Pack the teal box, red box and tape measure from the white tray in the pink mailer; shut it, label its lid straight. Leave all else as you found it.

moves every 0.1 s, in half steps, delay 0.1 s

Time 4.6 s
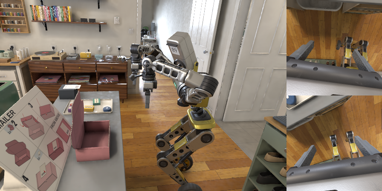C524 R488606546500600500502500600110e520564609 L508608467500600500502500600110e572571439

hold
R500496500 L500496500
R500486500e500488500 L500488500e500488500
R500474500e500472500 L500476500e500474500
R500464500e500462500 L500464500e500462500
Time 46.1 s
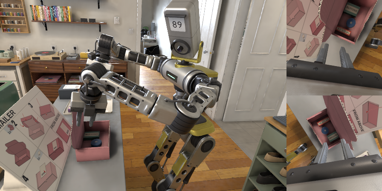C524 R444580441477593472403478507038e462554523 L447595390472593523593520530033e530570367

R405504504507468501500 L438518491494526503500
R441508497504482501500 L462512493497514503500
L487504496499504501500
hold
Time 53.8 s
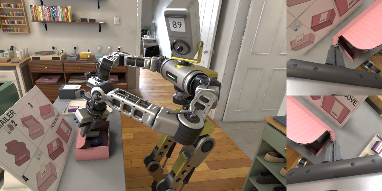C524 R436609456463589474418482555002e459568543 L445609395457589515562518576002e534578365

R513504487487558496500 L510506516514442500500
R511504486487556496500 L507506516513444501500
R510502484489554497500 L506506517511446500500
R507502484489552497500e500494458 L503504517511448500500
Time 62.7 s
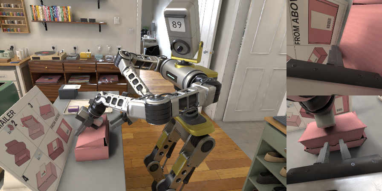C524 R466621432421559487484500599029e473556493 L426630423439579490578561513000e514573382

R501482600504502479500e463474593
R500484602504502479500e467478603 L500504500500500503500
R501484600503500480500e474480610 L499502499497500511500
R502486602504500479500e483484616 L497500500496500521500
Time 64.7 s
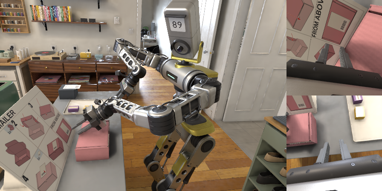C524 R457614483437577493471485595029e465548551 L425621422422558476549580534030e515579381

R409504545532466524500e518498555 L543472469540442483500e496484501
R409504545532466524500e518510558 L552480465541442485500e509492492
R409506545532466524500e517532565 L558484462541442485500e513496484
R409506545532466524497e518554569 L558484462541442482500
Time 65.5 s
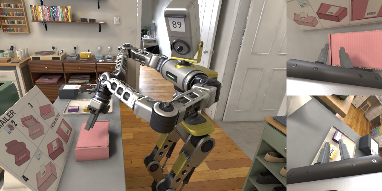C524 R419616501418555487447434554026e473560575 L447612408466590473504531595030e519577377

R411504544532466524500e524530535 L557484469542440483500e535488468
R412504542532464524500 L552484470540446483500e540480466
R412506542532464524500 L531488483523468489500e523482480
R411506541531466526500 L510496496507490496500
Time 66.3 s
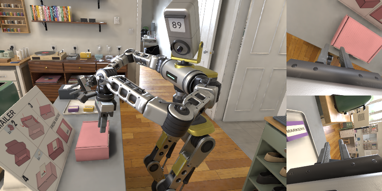C524 R380619520413535465467406489026e477570583 L461607401487599494459500591030e527574369

R499500499
hold
hold
hold
R500498497
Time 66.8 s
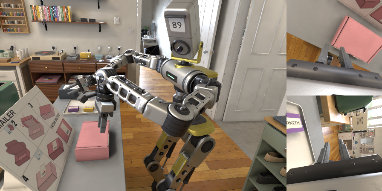C524 R378619521414534463468406486026e477570582 L461607401487599494459500591030e527574369

hold
hold
hold
B500500496
B500500482
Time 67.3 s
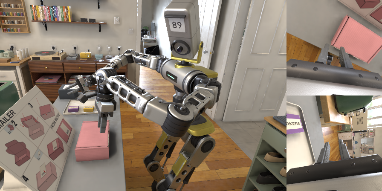C524 R378619520414534463468406486026e477570582 L461607401487599494459500591030e527574370

R500500503 B500500464
L499500504 B500500450
R501500504 B500500443
B500500442
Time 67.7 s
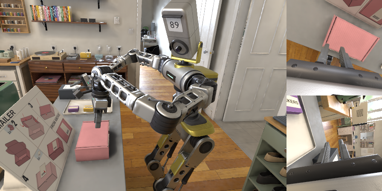C524 R382619538411534471467406490026e486570590 L453607412487599496468500595030e516574374

R500500500 B500500450
B500500464
B500500482
R499500496 L500500497
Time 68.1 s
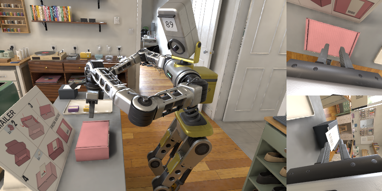C524 R392619566407534485466406495026e503570601 L443607430486599498483500599030e499574382

L501500496
R499500499
hold
hold
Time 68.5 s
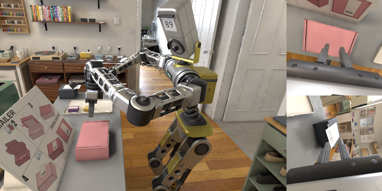C524 R393619566407534486466406495026e504570601 L443607430486599498484500599030e499574382

hold
R489514500499500513500
R477530500497500523500
R476540504497500525500e493580487
R476532501496500527500e489572480
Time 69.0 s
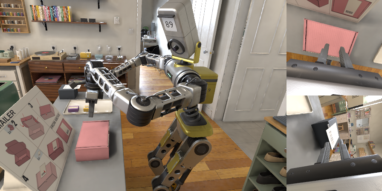C524 R390622566405526485474404496026e503578601 L443607430486599498484500599030e499574383

R472522497497500517500
R463510494
R463500494
R473502496
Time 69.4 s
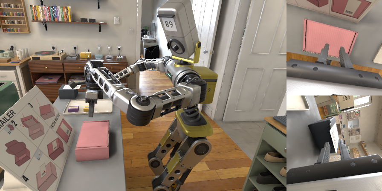C524 R383627566402514485486401498026e499589596 L443607430486599498484500599030e499574383

R486502497
hold
hold
R500500500500500500475
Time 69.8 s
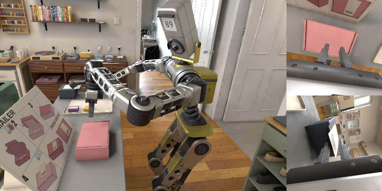C524 R380627565402514485486401498026e497591593 L443607430486599498484500599030e499574383

hold
hold
hold
hold
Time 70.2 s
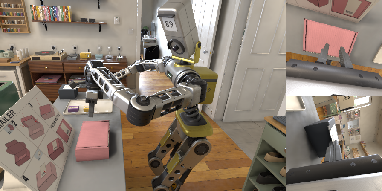C524 R380627565402514485486401498000e497591593 L443607430486599498484500599030e499574383

hold
R500490500
R501472496
R510442476
R521430453
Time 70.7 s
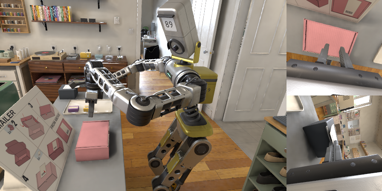C524 R380623564402514485486401498000e497586595 L443607430486599498484500599030e499574383

R531450429501500499500
R540478412500500497500e493464499
R543494404500500497500e482474487
R544498403e479488482
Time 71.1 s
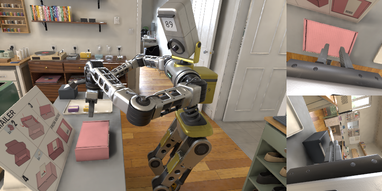C524 R387614550402515485485401498000e497579595 L443607430486599498484500599030e499574383

R543500401500500497500
R543500401
R543500401
R543500401501498499500e465500459
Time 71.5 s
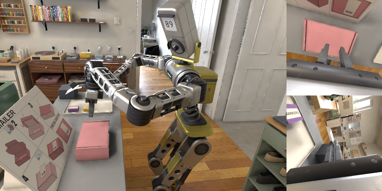C524 R397613529403517485483401498000e491578590 L443607430486599498484500599030e499574383

R544498403
R546498404499500499500
R547502405
R547502405501500499500e462506431
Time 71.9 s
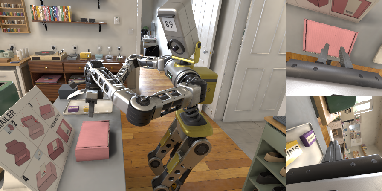C524 R407613507403518485482402497000e484579580 L443607430486599498484500599030e499574383

R550502405
R553500405500500497500
R554502407
R553500408e479516414
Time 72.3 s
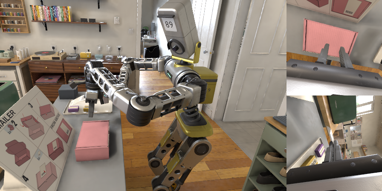C524 R418614487403520485481402497000e476582564 L443607430486599498484500599030e499574383

R553502408e483510409
R553502408500500497500
R554502407
R554502407
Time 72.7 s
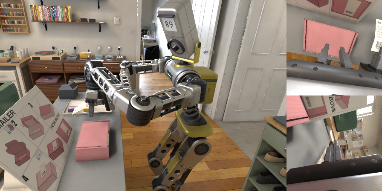C524 R430614466403521485479402497000e473585544 L443607430486599498484500599030e499574383

R553502408
R553502408501498499500e519510402
R551504412500498497500e524506405
R548508421
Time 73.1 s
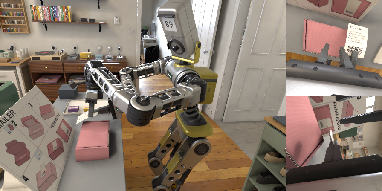C524 R443614446404522485478402496000e476589523 L443607430486599498484500599030e499574383

R541526442
R530540465
R518540485
R510530496
